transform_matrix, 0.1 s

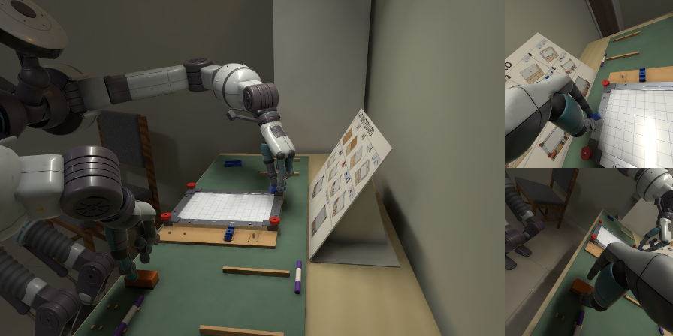R 605 -347 842, 0 0 -100, 0 100 0, 19, tips 22 30 153, 23 86 155, 8 54 93. L 849 9 872, -1 1 -100, -64 77 1, 1, tips 21 -43 153, 24 -75 155, 9 -55 79. Base. Camera 933 -871 1242, -16 93 -34, 99 16 -4
right matrix: -1.000 0.002 -0.002 0.605 0.002 1.000 0.000 -0.347 0.002 0.000 -1.000 0.842; gripper: 0.019; thumb: 0.022 0.030 0.153; index: 0.023 0.086 0.155; middle: 0.008 0.054 0.093
left matrix: -0.769 -0.639 -0.014 0.849 -0.639 0.769 0.006 0.009 0.007 0.014 -1.000 0.872; gripper: 0.001; thumb: 0.021 -0.043 0.153; index: 0.024 -0.075 0.155; middle: 0.009 -0.055 0.079
base: 0.000 0.000 0.000

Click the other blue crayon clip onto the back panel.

right matrix: -1.000 0.002 -0.001 0.605 0.002 1.000 0.000 -0.347 0.001 0.000 -1.000 0.842; gripper: 0.020; thumb: 0.021 0.030 0.153
left matrix: -0.599 -0.801 -0.005 0.837 -0.801 0.599 -0.005 -0.039 0.007 0.001 -1.000 0.871; gripper: 0.000; thumb: 0.023 -0.053 0.150; index: 0.025 -0.066 0.153
